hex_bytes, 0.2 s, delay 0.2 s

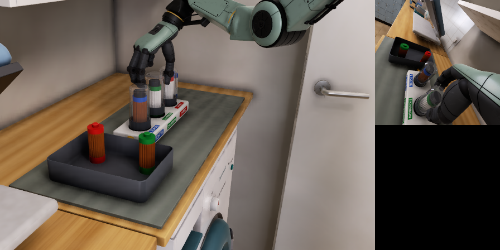R -81 324 1033, 0 100 1, -82 0 -57, 62, tips 20 15 149, 30 96 150, 8 97 150, -14 48 79. Camera 474, 2 41 91, 100 -4 0

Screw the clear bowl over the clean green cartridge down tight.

8008008007F9805601761800800800800800800800800800800800800
